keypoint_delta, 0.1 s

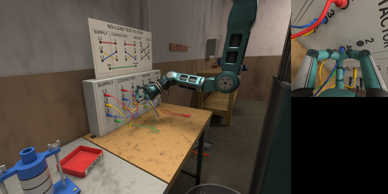R -64 221 809, -77 34 54, 36 -47 80, 0, tips 0 -7 134, 5 3 134, -6 4 134. Base. Camera 381, -1 27 96, 100 4 0

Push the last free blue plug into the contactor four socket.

R490501507497506491506494512t500516488i479488480m521487479 B500500500
